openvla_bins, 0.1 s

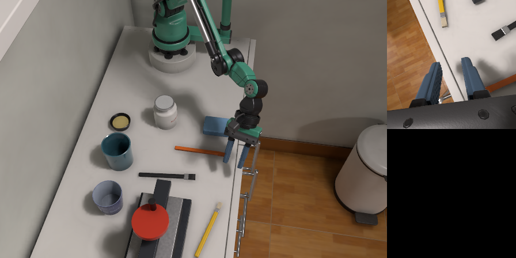R 96 73 937, -23 90 36, -90 -34 26, 26. Camera 1663, -1 -59 -81

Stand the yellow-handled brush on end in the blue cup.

123 139 120 127 127 127 86
